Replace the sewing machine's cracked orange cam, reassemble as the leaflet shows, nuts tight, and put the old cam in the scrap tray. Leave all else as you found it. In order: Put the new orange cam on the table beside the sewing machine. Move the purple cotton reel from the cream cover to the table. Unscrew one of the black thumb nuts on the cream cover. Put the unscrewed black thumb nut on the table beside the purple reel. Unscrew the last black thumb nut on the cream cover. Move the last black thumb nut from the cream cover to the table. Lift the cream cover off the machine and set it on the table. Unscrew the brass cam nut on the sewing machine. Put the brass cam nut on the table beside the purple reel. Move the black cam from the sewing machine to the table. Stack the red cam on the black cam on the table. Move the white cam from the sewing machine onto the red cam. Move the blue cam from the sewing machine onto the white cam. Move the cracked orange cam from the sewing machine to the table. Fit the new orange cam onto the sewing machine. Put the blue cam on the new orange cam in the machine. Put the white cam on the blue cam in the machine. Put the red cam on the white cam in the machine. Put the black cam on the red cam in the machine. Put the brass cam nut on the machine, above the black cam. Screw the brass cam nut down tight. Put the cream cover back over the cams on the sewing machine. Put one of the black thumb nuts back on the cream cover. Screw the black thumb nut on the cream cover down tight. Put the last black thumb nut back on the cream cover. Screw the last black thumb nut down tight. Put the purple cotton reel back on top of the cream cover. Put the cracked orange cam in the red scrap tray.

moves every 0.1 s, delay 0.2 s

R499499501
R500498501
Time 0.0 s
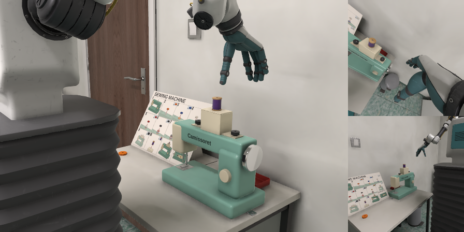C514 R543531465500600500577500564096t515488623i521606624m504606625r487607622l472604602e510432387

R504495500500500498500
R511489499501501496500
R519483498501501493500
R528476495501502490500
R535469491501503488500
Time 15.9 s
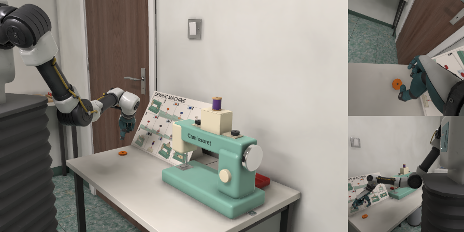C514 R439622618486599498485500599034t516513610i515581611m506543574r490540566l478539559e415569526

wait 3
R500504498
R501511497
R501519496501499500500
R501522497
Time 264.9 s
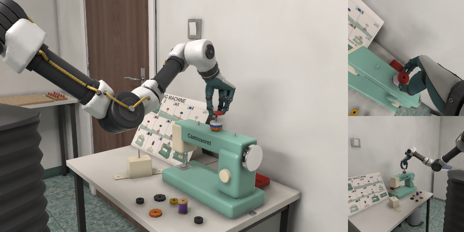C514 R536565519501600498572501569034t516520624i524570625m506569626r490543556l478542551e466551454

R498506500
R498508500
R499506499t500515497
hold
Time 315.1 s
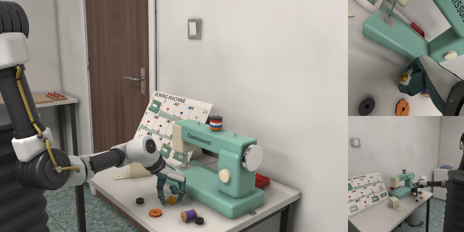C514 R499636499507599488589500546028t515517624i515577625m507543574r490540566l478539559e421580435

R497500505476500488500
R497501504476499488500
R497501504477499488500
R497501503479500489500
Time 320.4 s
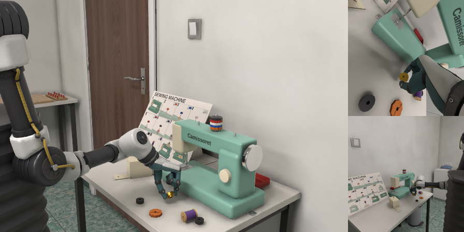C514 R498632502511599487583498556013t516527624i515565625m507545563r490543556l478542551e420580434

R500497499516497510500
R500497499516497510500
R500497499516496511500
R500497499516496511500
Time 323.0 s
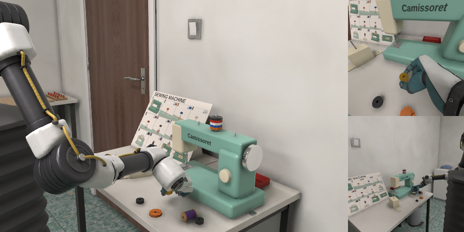C514 R497631503462578550575494566013t516527624i515565625m507545563r490543556l478542551e444569408

R502472502
R506461504
R510452506
R513448507
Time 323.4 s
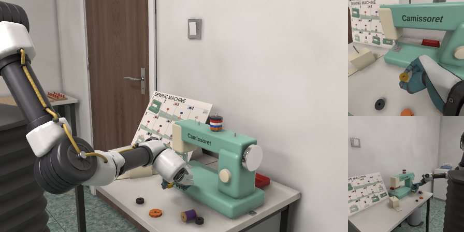C514 R498621504462578550575494566013t516527624i515565625m507545563r490543556l478542551e447566404

R515446507500500501500
R517448507
R519448507500501501500
R521448507
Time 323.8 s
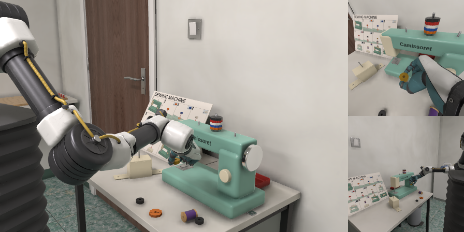C514 R504600507461578550575495566013t516527624i515565625m507545563r490543556l478542551e458557401

R522450507500501501500
R524451507
R526452508499501501500
R529453510
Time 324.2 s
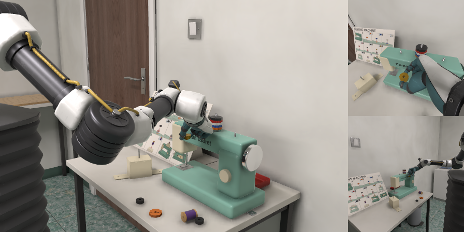C514 R514579509461577550576496565013t516527624i515565625m507545563r490543556l478542551e468546402

R531457512500501501500
R533460513500501500500
R531467513500501500500
R527474513499501500500
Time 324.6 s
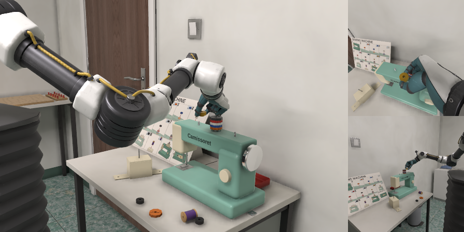C514 R527561514461577550577498564013t516527624i515565625m507545563r490543556l478542551e475542414

R518484510
R510492506500501500500
R503497502
hold
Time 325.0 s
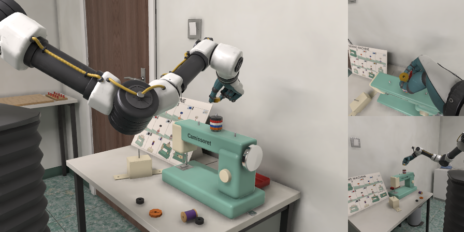C514 R536555518460577550577499563013t516527624i515565625m507545563r490543556l478542551e477542428

hold
hold
hold
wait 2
R498497499
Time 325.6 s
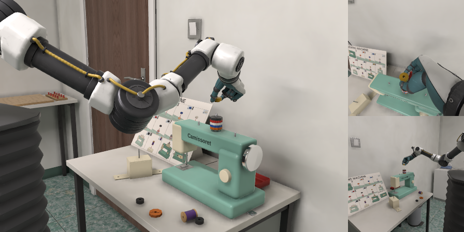C514 R537555519461577550578498563013t516527624i515565625m507545563r490543556l478542551e477542428

hold
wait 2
R498503499
R498508499
R498514499
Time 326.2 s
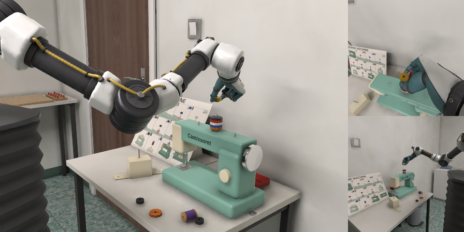C514 R537555518461577550578498563013t516527624i515565625m507545563r490543556l478542551e477542428

R498517499
R498515500
R498511500
hold
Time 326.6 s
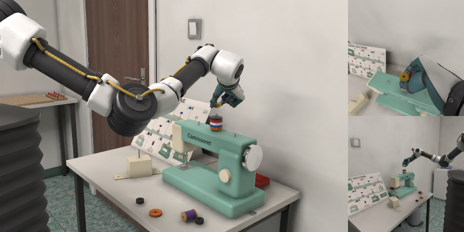C514 R536561518461577550578498563013t516527624i515565625m507545563r490543556l478542551e475544428

R499499499
hold
hold
hold
R498500500
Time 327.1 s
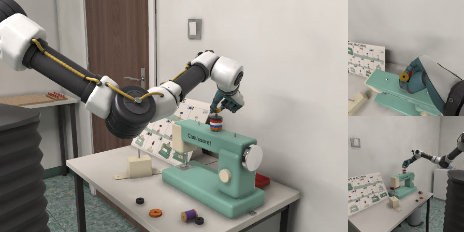C514 R537564518461577550578498563013t516527624i515565625m507545563r490543556l478542551e475545428

R498502500
R498503500
R499502500
hold
hold
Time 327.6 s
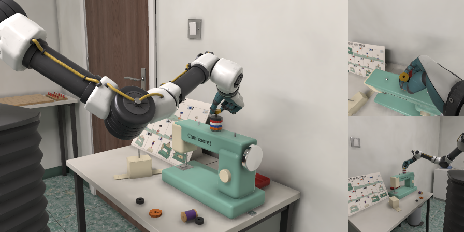C514 R537565518461577550578498563013t516527624i515565625m507545563r490543556l478542551e475545428

R498498499
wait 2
R498500500
R498501500
R498501500
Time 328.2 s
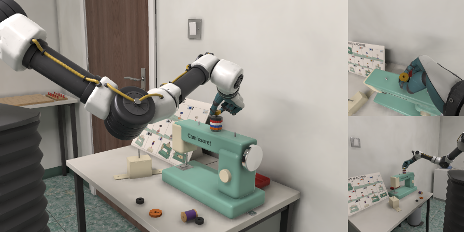C514 R536566518461577550578498563013t516527624i515565625m507545563r490543556l478542551e475545428

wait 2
Rt500508498i501491498
Rt500499500i500499500
Rt500498500i500502500
Rt500496500i500504500
Rt500490500i500511500m500499503r500499502l500499501
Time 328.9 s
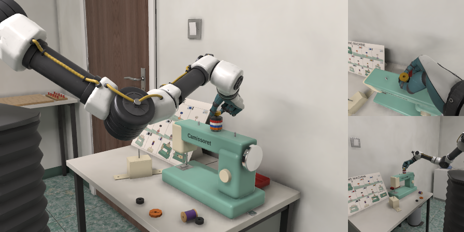C514 R537566518461577550578498563015t515526624i515566626m507545563r490543556l478542551e475546428

Rt500488500i500514500m500499507r500498505l501497503
Rt500492500i500509500m500498507r500499504l501498505
Rm499499507r500498506
Rm499500505r500499505l500500502
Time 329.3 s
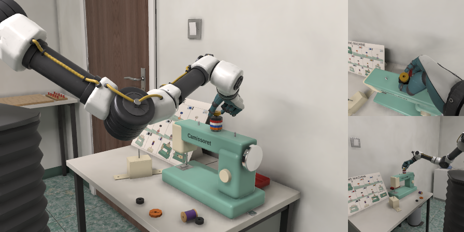C514 R536567518461577550578498563030t515515624i515578626m507544567r490542559l478540553e475546428

Rr500499504l500501503
Rm500501502
Rr500500502l500500503
hold
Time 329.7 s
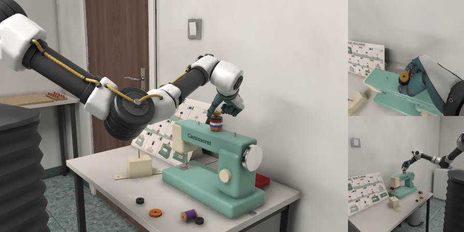C514 R536567518461577550578498563033t515514624i515580626m506543573r490541564l478540557e475546428

hold
R498496500499499499500
R498492500497498497500
R498488501494495494500
R499486503491491492500
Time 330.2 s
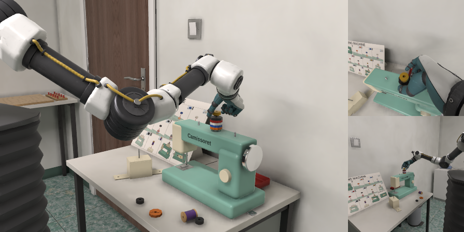C514 R536566518461578549577498564033t515514624i515580626m506544574r490540566l478539559e475545429

R500487504489486490500
R500490505488482488500
R500493505488479486500
R499495506489478485500
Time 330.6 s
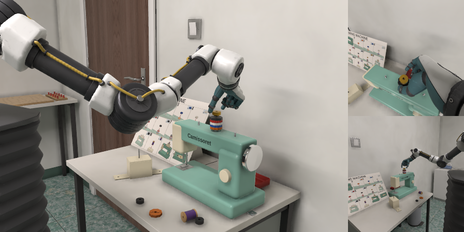C514 R537562519465588533566498575033t515514624i515580626m506544574r490540566l478539559e476542440

R499495505491478485500
R499494504492478484500
R499494503493478484500
R498495503495480485500
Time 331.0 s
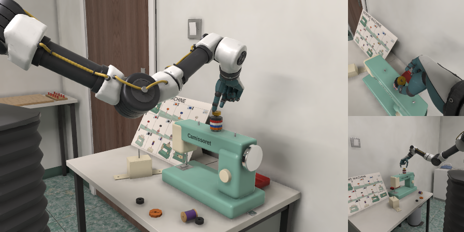C514 R538561520478597510540499592033t515514624i515580626m506544574r490540566l478539559e476538452

R498496502497484487500
R498497501498488491500
R498498500499494495500
hold
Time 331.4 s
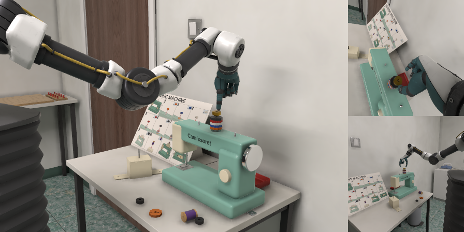C514 R539560521497600501514500599033t515514624i515580626m506544574r490540566l478539559e475536456

hold
R498498500500500500500
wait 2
Rt500498501i501504501m500500505
Rt499490501i503512501m499505523
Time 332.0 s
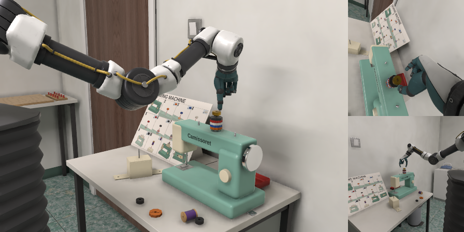C514 R539560521500600500511500599033t515514624i515580626m506544574r490540566l478539559e475537457

Rt500481500i505521499m499525542
Rt500478498i506521497m500549543
Rt500483498i506514498m501551529
Rm501537509
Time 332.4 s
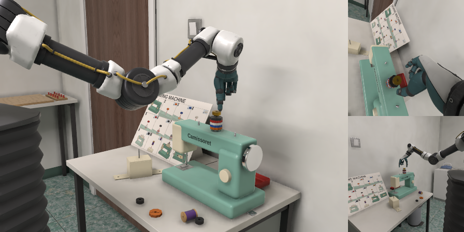C514 R539560521500600500511500599071t515497625i520600625m505565616r490540566l478539559e475537457

Rm501520501
hold
hold
Rt500506502i500496501m500497500
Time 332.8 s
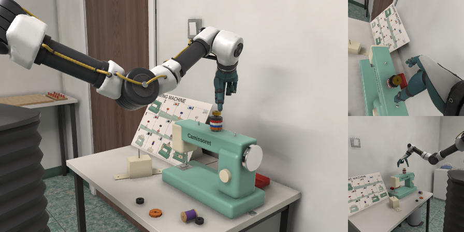C514 R539560521500600500511500599096t515488623i524606624m506605626r490540566l478539559e475537457

Rt500517502i500485501m500489500
Rt500516501m500489500
Ri500489500m500489500
Rt500507499i500489500m500488500
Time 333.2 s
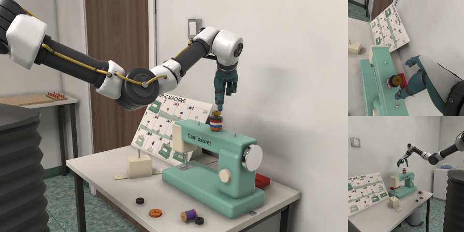C514 R539560521500600500511500599078t515502625i524593626m506597626r490540566l478539559e475537457

Rt500505500i500489500m500488500
Rt500507500i500496500m500489500
Rt500505500i500496500m500495500
Rt500504500m500497500
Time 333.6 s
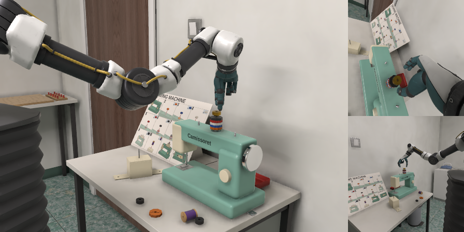C514 R539560521500600500511500599058t515509624i524581625m506583626r490540566l478539559e475537457

Rt500501500i500499500
Rt501510499i500495499m500493498r500500499l501500499
Rt500503500i500498500m500498500r500499500l501500501
Rt500501500i501500500m500501500
Ri500502500
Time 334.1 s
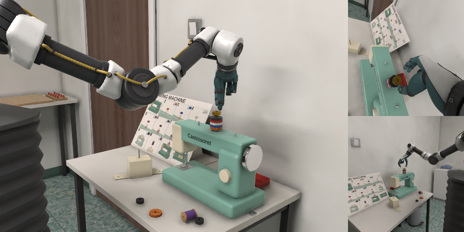C514 R539560521500600500511500599044t516518624i524577625m506576625r490540566l479539559e475537457

Rt500498500
Rr500501500
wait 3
R499500499
R499503499
R498507499
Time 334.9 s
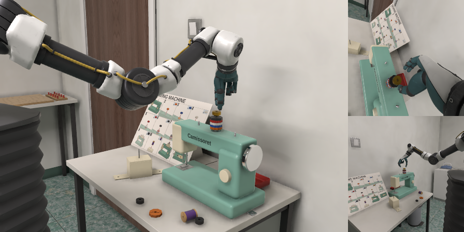C514 R539560521500600500511500599050t515515624i524579625m506580625r490540566l479539560e475537457

R498510500
R498509500
R498506500
R498503499
